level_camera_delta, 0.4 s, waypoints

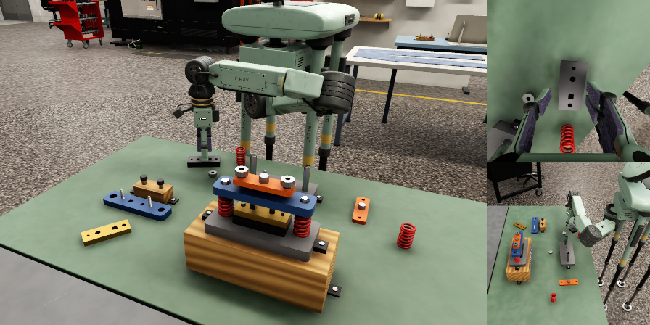R -116 459 967, 0 100 0, -11 0 99, 61. Base. Camera 505, 0 46 89, 100 -1 0

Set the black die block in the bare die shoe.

R496520505500508500500 B500500500
